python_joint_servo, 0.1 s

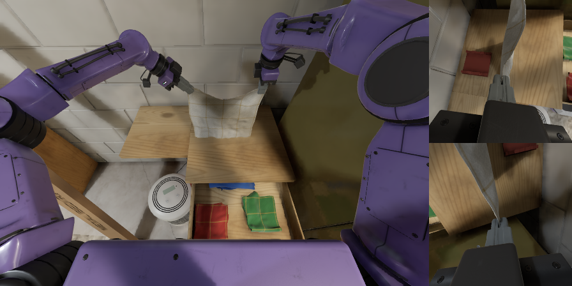R joints 146 -6 5 73 14 -70 -60, 632 -189 1187, 24 -8 -97, 97 0 24, 2. L joints 115 36 70 75 -24 -70 -47, 631 99 1190, 19 -62 -76, -97 -1 -24, 2. Torso joints 825. Base. Head 0 54. Camera 124 1 1530, 58 0 -81, 0 -100 0
right.servo_j([2.544, -0.099, 0.094, 1.271, 0.242, -1.224, -1.046])
right.gripper.move(0.002)
left.servo_j([2.000, 0.637, 1.227, 1.308, -0.414, -1.229, -0.816])
left.gripper.move(0.002)
torso.move(0.825)
base.move(0.000, 0.000, 0.000)
head.move(-0.001, 0.949)

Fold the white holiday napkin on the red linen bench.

right.servo_j([2.545, -0.106, 0.091, 1.274, 0.237, -1.220, -1.042])
right.gripper.move(0.000)
left.servo_j([1.994, 0.638, 1.229, 1.308, -0.416, -1.224, -0.828])
left.gripper.move(0.000)
head.move(-0.001, 0.946)
